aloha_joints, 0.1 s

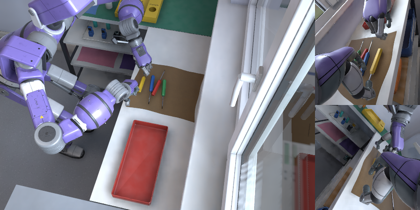R joints 112 58 -77 119 97 -57 -37, 462 -96 791, 15 3 -99, -2 100 3, 18, tips 17 24 106, 17 71 108, 6 44 74, -10 40 66. L joints 111 50 -78 130 56 -68 37, 475 61 792, 6 4 -100, -72 69 -1, 19, tips 17 -23 107, 17 -70 108, 7 -44 74, -10 -40 66. Torso joints 246. Camera 758 -858 1970, -12 53 -84, 97 23 1
[1.938, 0.865, -1.359, 2.270, 0.983, -1.185, 0.651, 0.20, 0.017, -0.023, 0.107, 0.017, -0.070, 0.108, 0.007, -0.044, 0.074, -0.010, -0.040, 0.066, 1.946, 1.009, -1.346, 2.085, 1.698, -0.993, -0.654, 0.19, 0.017, 0.024, 0.106, 0.017, 0.071, 0.108, 0.006, 0.044, 0.074, -0.010, 0.040, 0.066, 0.246]

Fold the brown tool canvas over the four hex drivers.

[1.966, 0.951, -1.388, 2.241, 1.146, -1.030, 0.339, 0.20, 0.017, -0.023, 0.107, 0.016, -0.070, 0.108, 0.007, -0.044, 0.073, -0.010, -0.040, 0.065, 1.945, 1.009, -1.347, 2.084, 1.697, -0.993, -0.652, 0.19, 0.017, 0.024, 0.106, 0.017, 0.071, 0.108, 0.006, 0.043, 0.074, -0.010, 0.041, 0.066, 0.247]
